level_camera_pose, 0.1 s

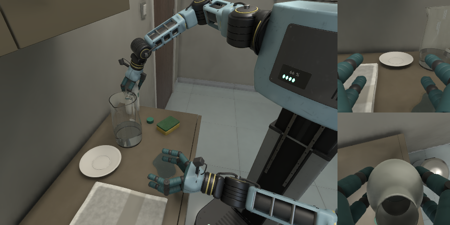R -177 454 794, -31 94 15, 44 0 90, 50, tips 19 -32 130, 19 34 131, -19 35 131, -19 -33 131. L -20 474 357, -93 0 36, 36 0 93, 84, tips 19 50 131, 19 -50 131, -19 -50 131, -19 50 131. Camera 582, 1 60 80, 100 -1 0
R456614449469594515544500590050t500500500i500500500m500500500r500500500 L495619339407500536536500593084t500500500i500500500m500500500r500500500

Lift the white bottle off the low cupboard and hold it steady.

R456611449469594515544500590035t499531489i500452477m500450477r500547478
